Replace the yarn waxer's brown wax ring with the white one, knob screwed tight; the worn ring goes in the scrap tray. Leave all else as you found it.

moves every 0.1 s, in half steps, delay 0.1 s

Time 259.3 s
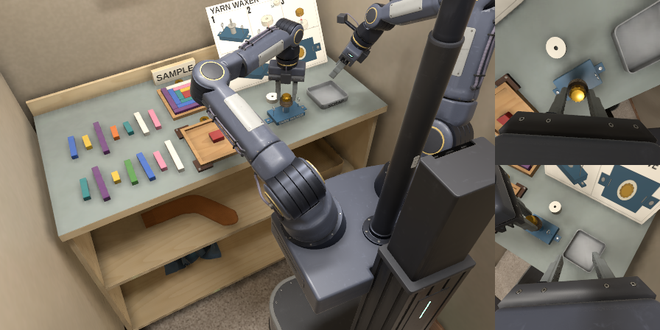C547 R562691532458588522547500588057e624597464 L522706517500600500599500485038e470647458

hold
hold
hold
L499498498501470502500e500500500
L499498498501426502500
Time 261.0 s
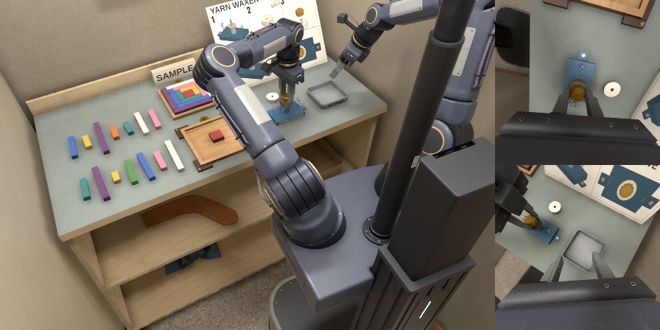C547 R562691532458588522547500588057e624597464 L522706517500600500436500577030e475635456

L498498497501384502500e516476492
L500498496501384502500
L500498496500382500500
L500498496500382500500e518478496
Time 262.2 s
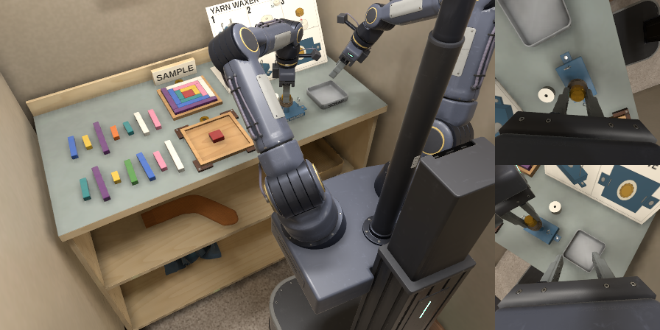C547 R562691532458588522547500588057e624597464 L522706517500600500505500400030e487621452

L501498497500410500509
L501498497500456500500
L499498498500490500500
hold
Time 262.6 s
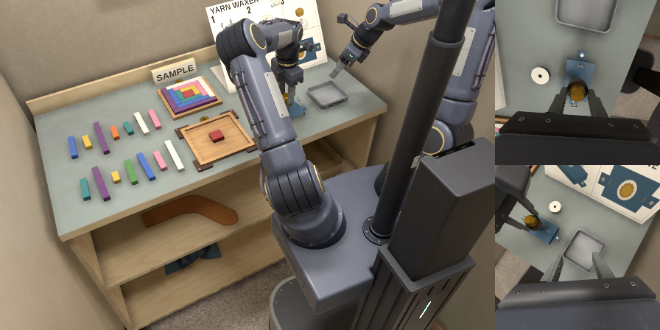C547 R562691532458588522547500588057e624597464 L522706517500600500553500415040e491617451

L501498497
hold
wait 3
L499498498501546502500e484512505
L499498498500592500500
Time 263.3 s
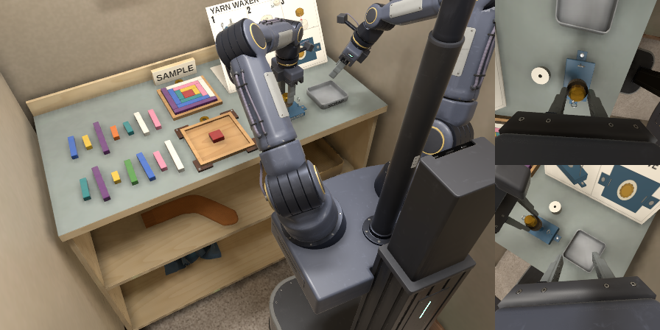C547 R562691532458588522547500588057e624597464 L522705517500600500551500414039e491617451

L499500498500614500500
L501500497500618500500
L501500497500614500500e475524508
L499498498500618500500
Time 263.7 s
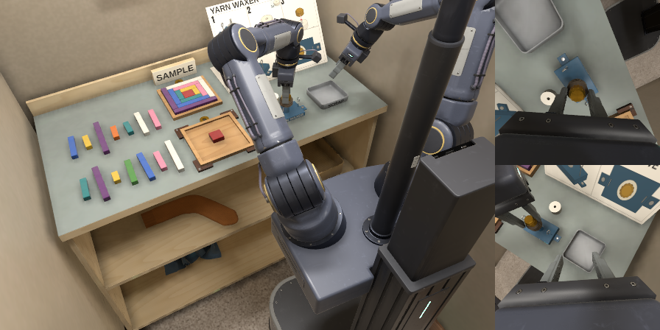C547 R562691532458588522547500588057e624597464 L522706517500600500472500404039e487621452

L499498498500616500500
L501498497500618500500e479526508
L501500497500614500500
L499500498500616500500
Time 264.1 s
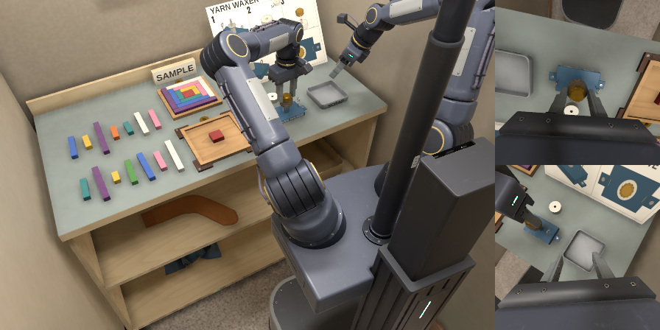C547 R562691532458588522547500588057e624597464 L522705517500600500411500455039e481625453

L501498497498618501500e480528510
L501498497498616501500
L502500499500616500500
L500500500500616500500e485526507
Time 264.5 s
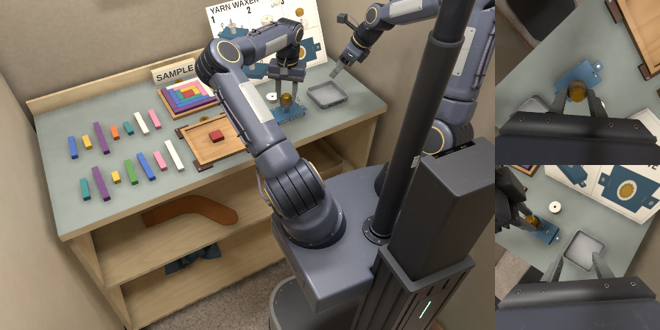C547 R562691532458588522547500588057e624597464 L522705517500600500407500536039e477631454

L501500497500618500500
L499498498500616500500
L499498498500616500500e485526507
L501498497500616500500
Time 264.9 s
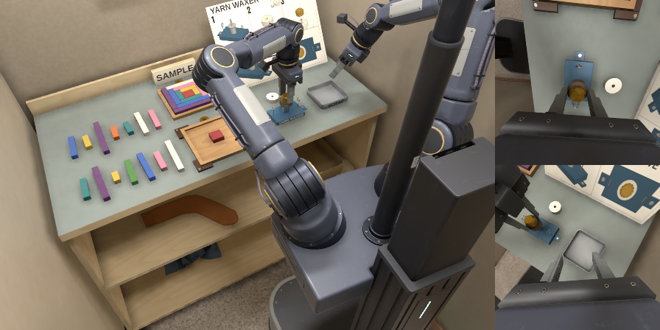C547 R562691532458588522547500588057e624597464 L522705517500600500464500593039e475635456

L501500497500616500500
L501500497500618500500e490526506
L499498498500616500500
L499498498500616500500e490526506
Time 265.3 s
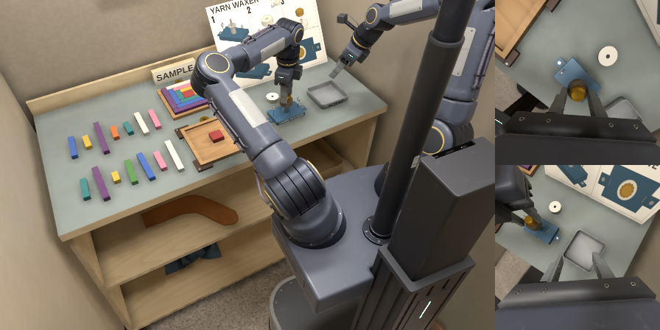C547 R562691532458588522547500588057e624597464 L522706517500600500545500589039e472640457

L502498499500616500500
L502500499500616500500e491526505
L499500498500618500500
L499500498500610500500
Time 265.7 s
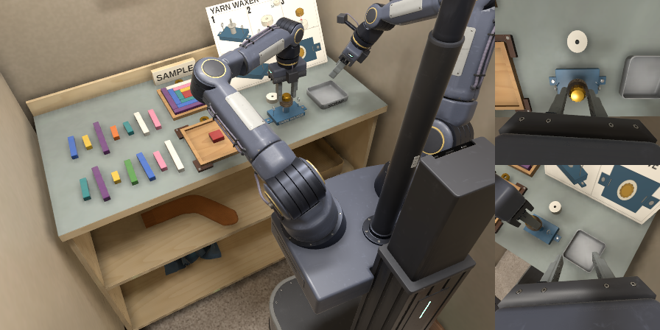C547 R562691532458588522547500588057e624597464 L522706517500600500596500527039e471645458

L501498497500570500500
L501498497500528500500
L501498497
L501498497500500500481
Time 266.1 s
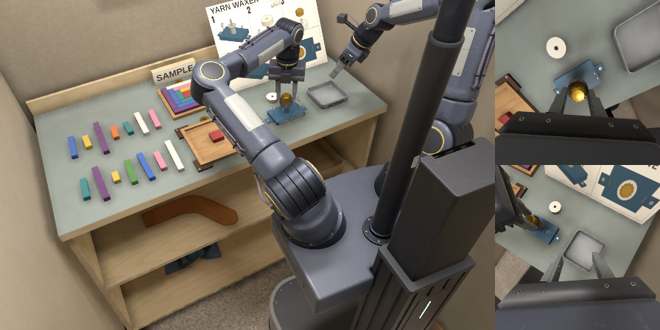C547 R562691532458588522547500588057e624597464 L522706517500600500599500484039e470647459

hold
hold
hold
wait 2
L500498500502492499500e498506501
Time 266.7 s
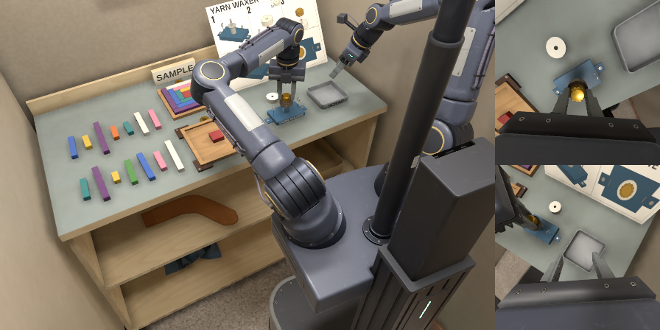C547 R562691532458588522547500588057e624597464 L522706517500600500599500485030e470647459

L500498500503454501500
L499498498501410502500e503490498
L499498498500386500500
L499498498500382500500
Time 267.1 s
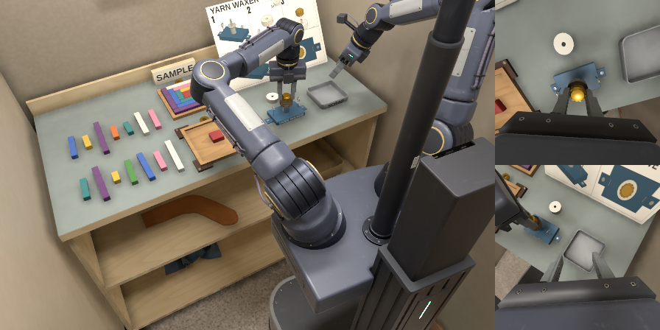C547 R562691532458588522547500588057e624597464 L522705517500600500599500515029e470646458

L499498498501384502500e507480496
L499498498501384502500
L499498498500384500500
L499498498500382500500e510478494
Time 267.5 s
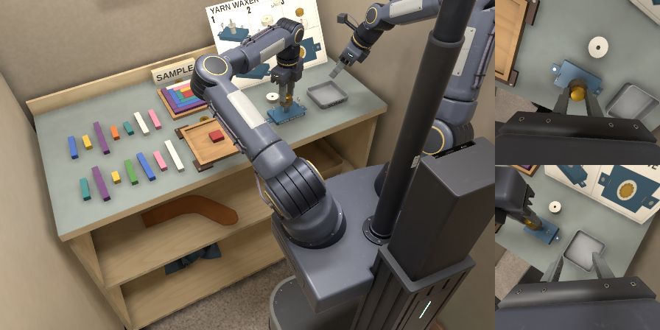C547 R562691532458588522547500588057e624597464 L522705517500600500555500583029e472642457

L498498497501382502500
L498498497501384502500e511480495
L498498497501384502500
L498498497500384500500
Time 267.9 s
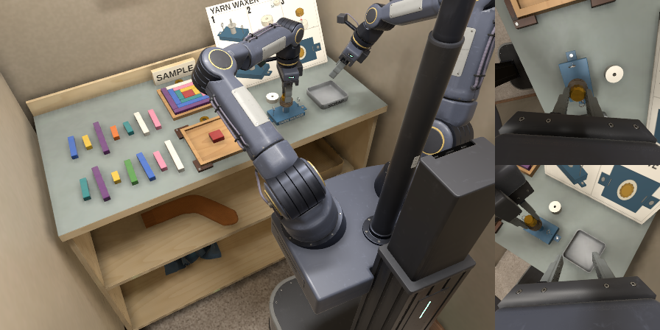C547 R562691532458588522547500588057e624597464 L522705517500600500474500597029e474637456

L498498497500384500500e513478494
L498498497500384500500
L498498497500382500500
L500498496500384500500e516478495
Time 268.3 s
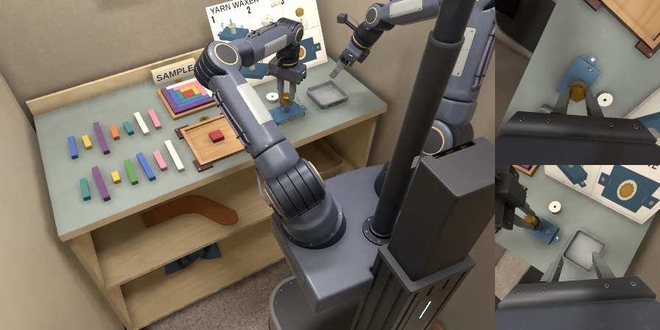C547 R562691532458588522547500588057e624597464 L522705517500600500411500546029e477632455

L500498496500384500500
L500498496500384500500
L500498496500384500500e518480496
L500498496500384500500
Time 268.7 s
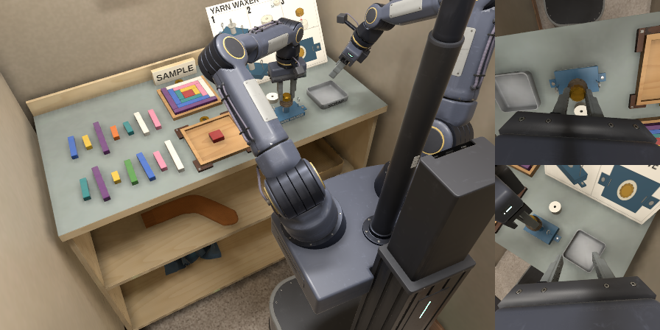C547 R562691532458588522547500588057e624597464 L522705517500600500406500465029e481627453

L500498496500384500500
L500498496500384500500e521480496
L500498496500384500500
L501498497500384500500
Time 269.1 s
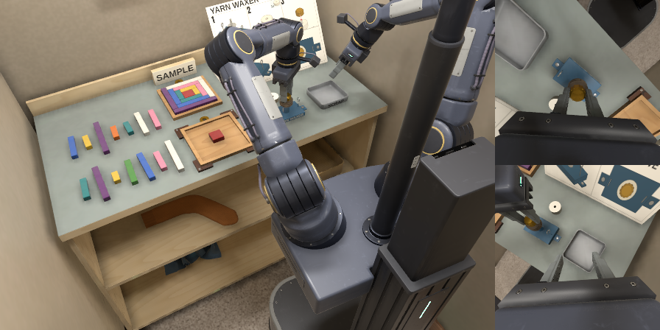C547 R562691532458588522547500588057e624597464 L522705517500600500463500407029e485622452

L501498497500384500500e524484497
L501498497500392500510
L501498497500430500500
hold
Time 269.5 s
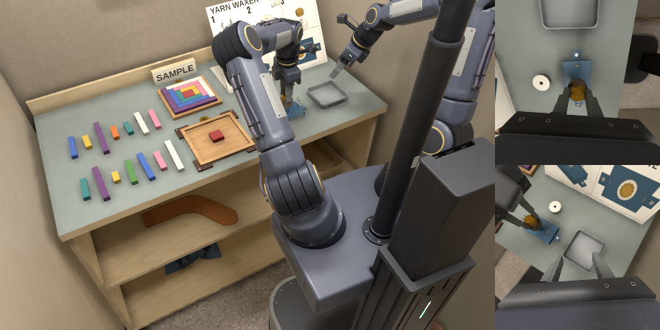C547 R562691532458588522547500588057e624597464 L522705517500600500543500409029e490618451

L501498497500496500500
hold
hold
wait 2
L499500498501546502500
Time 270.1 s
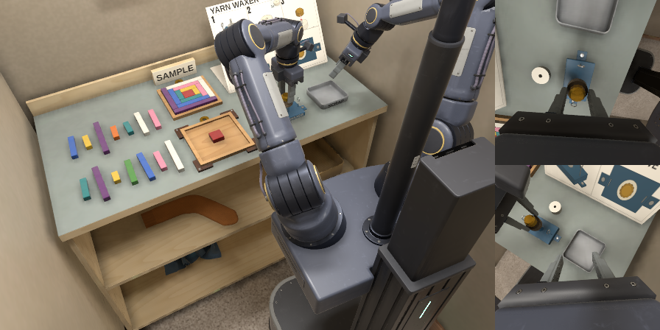C547 R562691532458588522547500588057e624597464 L522705517500600500553500415039e491618451

L499500498500592500500e478518506
L499500498500616500500
L499498498500616500500e472524508
L501498497500618500500
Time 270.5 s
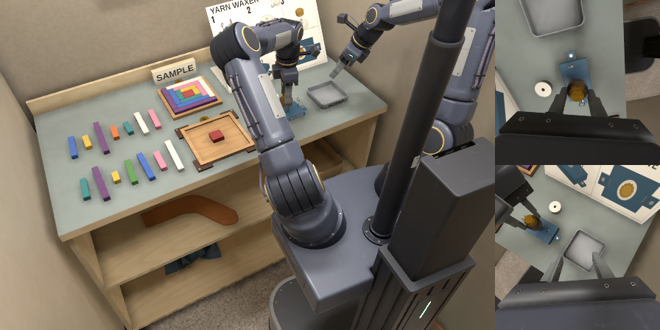C547 R562691532458588522547500588057e624597464 L522705517500600500504500400039e487620452

L501498497500616500500
L501500497500618500500e477526509
L501500497500618500500
L499498498500618500500
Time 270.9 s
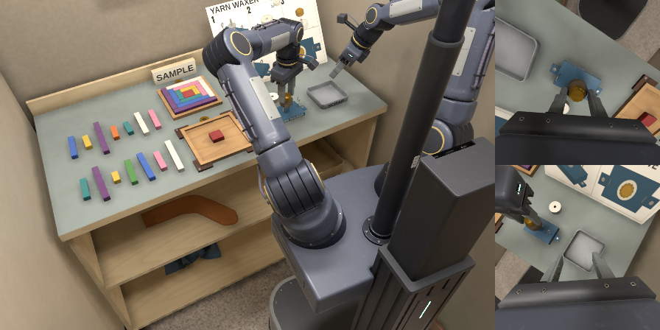C547 R562691532458588522547500588057e624597464 L522705517500600500429500429039e482624453

L500498500500618500500e482526509
L501498497498618501500
L499500498500616500500e482528509
L501498497500614500500
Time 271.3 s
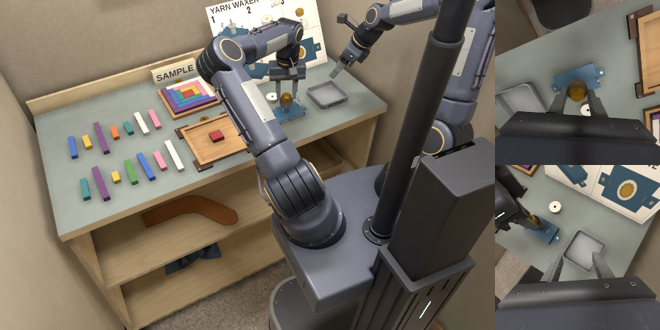C547 R562691532458588522547500588057e624597464 L522705517500600500400500507039e478629454

L499500498500616500500e484528508
L501498497500618500500
L499500498500616500500e485528509
L501498497501614502500
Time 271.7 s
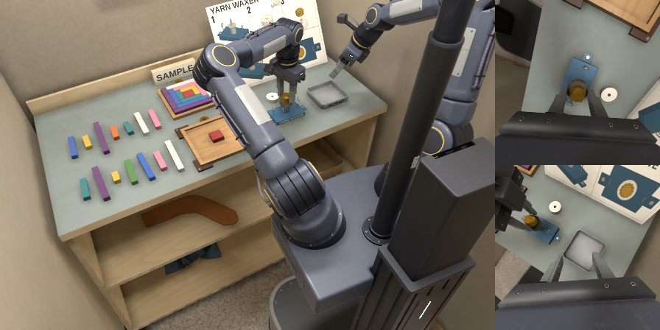C547 R562691532458588522547500588057e624597464 L522705517500600500438500578039e475635455

L501500497500616500500
L502500499500616500500e491528508
L500500500500618500500
L499498498500616500500
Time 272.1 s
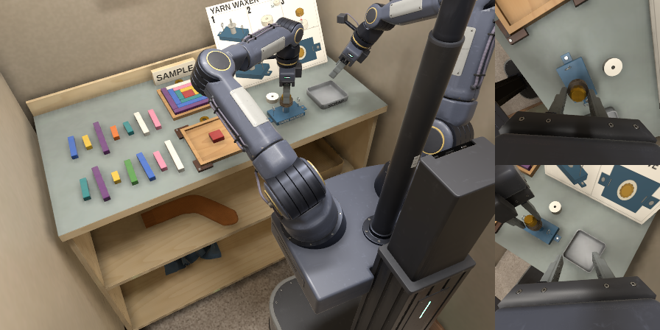C547 R562691532458588522547500588057e624597464 L522705517500600500516500599039e472639457

L501498497500616500500e493524507
L501498497500618500500
L501500497500616500500e493526507
L499498498500618500500
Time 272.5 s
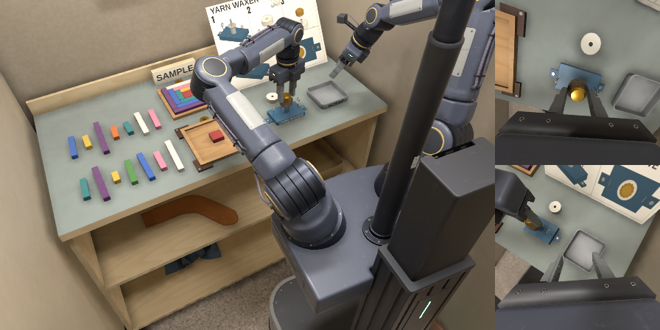C547 R562691532458588522547500588057e624597464 L522705517500600500583500555039e471644458

L499498498500608500500
L501498497500570500500e499512505
L502500499500528500500
hold
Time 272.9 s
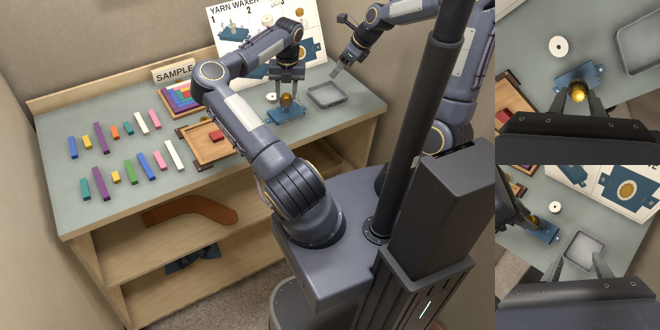C547 R562691532458588522547500588057e624597464 L522705517500600500599500487039e470647459

L501498497500500500481
L501498497
hold
hold
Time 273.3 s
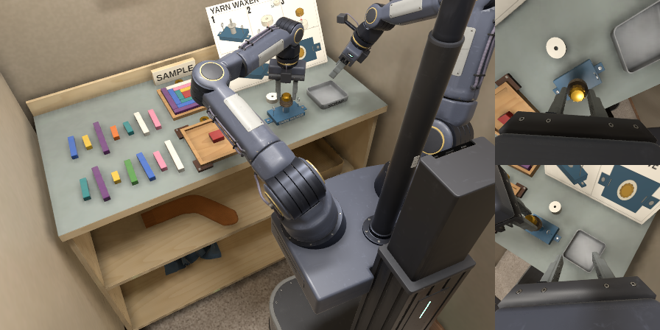C547 R562691532458588522547500588057e624597464 L522705517500600500599500485039e470648459

hold
hold
L499498498501492502500
L499498498501454502500
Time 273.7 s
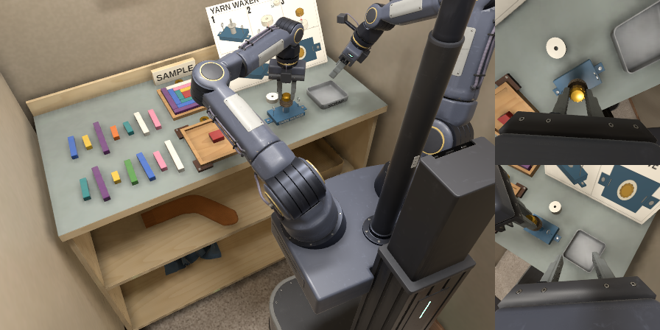C547 R562691532458588522547500588057e624597464 L522705517500600500599500485030e470648459

L499498498503410501500e502488496
L499498498503390501500
L499498498500384500500
L499498498500382500500e507480496
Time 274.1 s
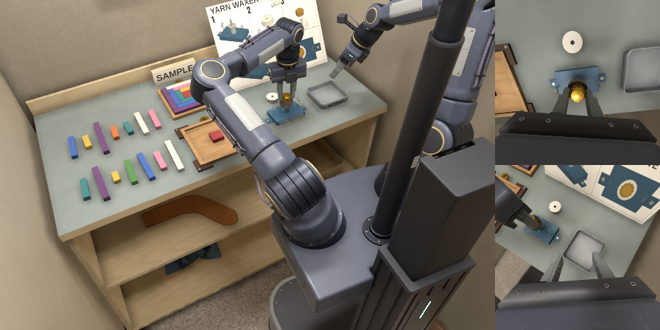C547 R562691532458588522547500588057e624597464 L522705517500600501594500535030e470645458

L499498498500384500500
L499498498500382500500
L499498498501380502500e509480495
L499498498501382502500
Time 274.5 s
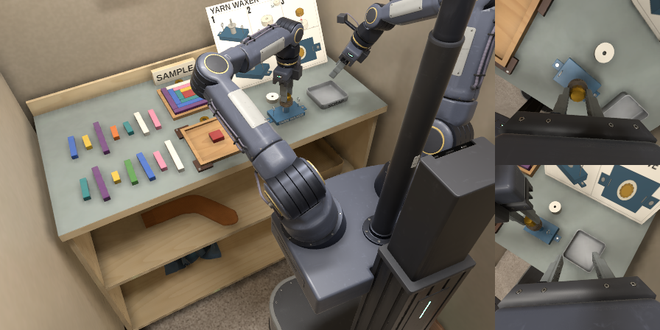C547 R562691532458588522547500588057e624597464 L522705517500600500537500593030e472640457

L499498498500386500500
L499498498500382500500e512476493
L499498498501382502500
L499498498501384502500e511480495
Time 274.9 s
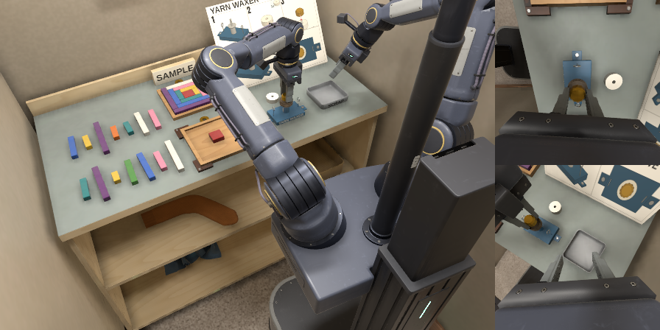C547 R562691532458588522547500588057e624597464 L522705517500600500454500589030e474636456

L499498498500384500500
L499498498502382499500
L499498498501384502500e516476492
L499498498501382502500
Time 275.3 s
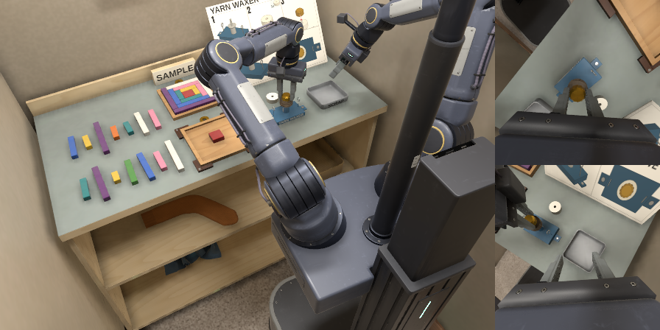C547 R562691532458588522547500588057e624597464 L522705517500600500404500527030e477631455

L499498498501384502500
L499498498501384502500e517480494
L498498497501382502500
L498498497500384500500
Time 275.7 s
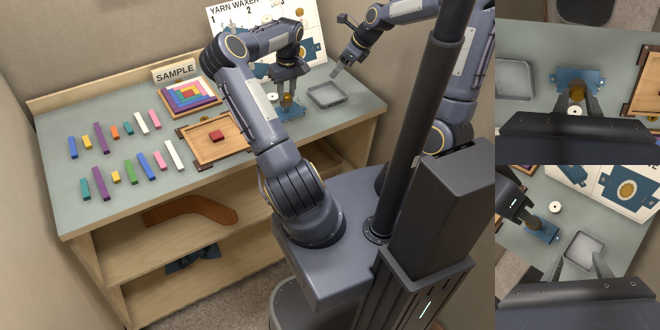C547 R562691532458588522547500588057e624597464 L522705517500600500416500446030e481626453

L498498497500382500500
L499498498501384502500e523480495
L499498498501384502500
L499498498500384500500
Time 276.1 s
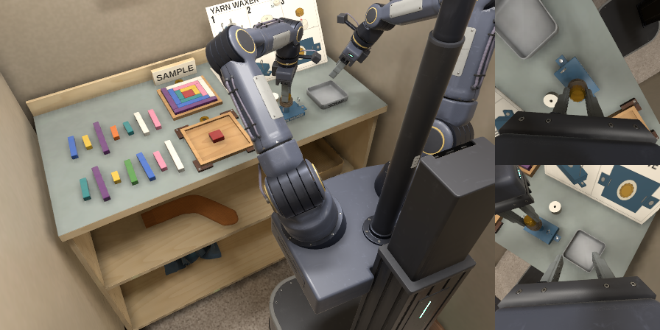C547 R562691532458588522547500588057e624597464 L522705517500600500483500401030e486621452

L499498498500392500510e523484495
L498498497501430502509
L498498497501474502500
L501498497500496500500
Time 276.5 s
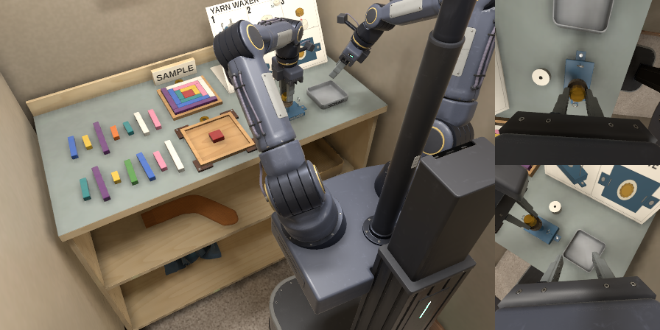C547 R562691532458588522547500588057e624597464 L522705517500600500551500414032e490618451

hold
hold
hold
hold
hold
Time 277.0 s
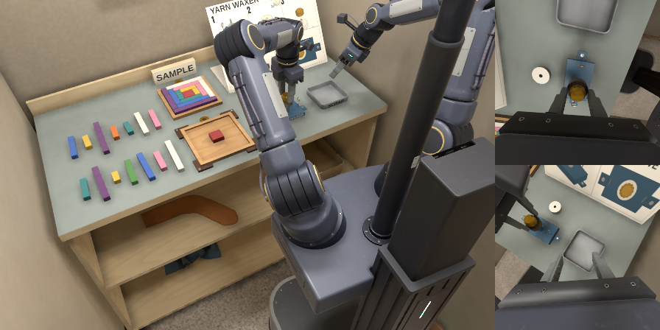C547 R562691532458588522547500588057e624597464 L522705517500600500553500415039e490618451

L499500498500546500500
L499500498500592500500
L499498498500614500500e472522508
L501498497500616500500
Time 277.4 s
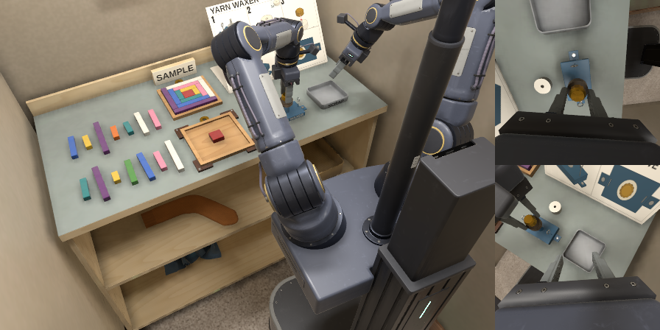C547 R562691532458588522547500588057e624597464 L522705517500600500514500401039e489619451

L501500497500616500500
L501500497500616500500e476524507
L499498498500618500500
L499498498500616500500
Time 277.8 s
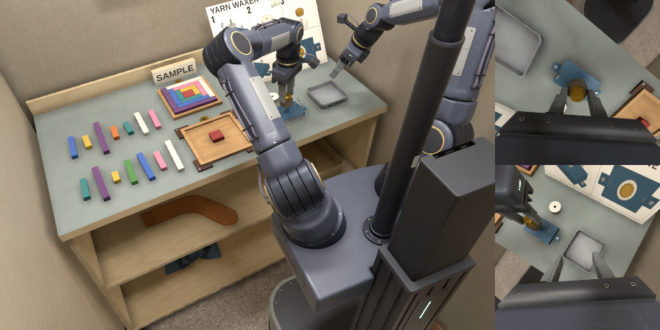C547 R562691532458588522547500588057e624597464 L522705517500600500436500424039e483624452

L501498497500614500500e481526507
L501500497500618500500
L499500498498616501500
L499498498500616500500e483526510
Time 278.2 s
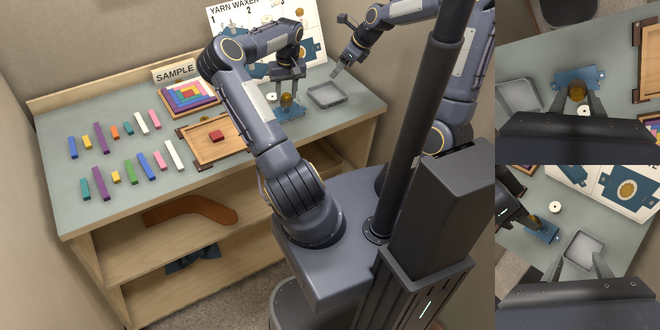C547 R562691532458588522547500588057e624597464 L522705517500600500400500496039e479629454

L501498497500616500500
L501498497500618500500e482530509
L502500499500616500500
L499500498500614500500
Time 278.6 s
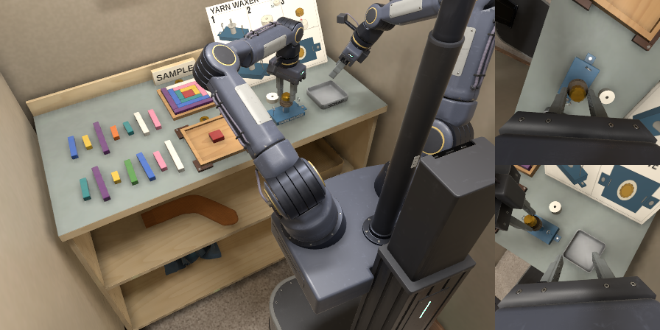C547 R562691532458588522547500588057e624597464 L522705517500600500429500571039e475634455

L501500497500616500500e488524507
L501498497501618502500
L501498497500618500500e490526506
L501498497500616500500
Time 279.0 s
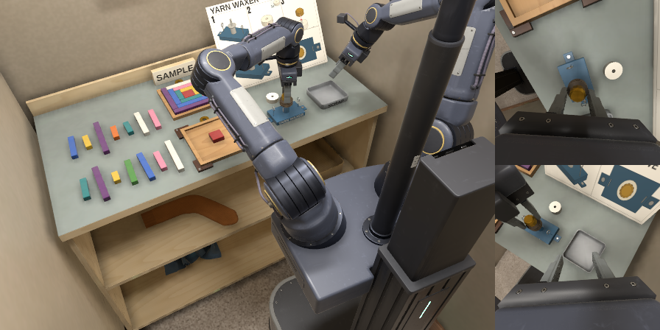C547 R562691532458588522547500588057e624597464 L522705517500600500505500600039e473638456

L499500498500616500500e491526508
L499500498500616500500
L499500498500616500500e493524507
L501498497500616500500
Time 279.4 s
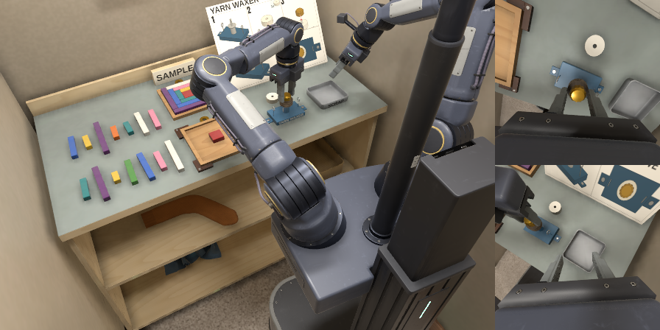C547 R562691532458588522547500588057e624597464 L522705517500600500577500563039e471643457

L501498497500616500500e495524508
L502498499500610500500
L501500497500570500500
L499498498500526500500
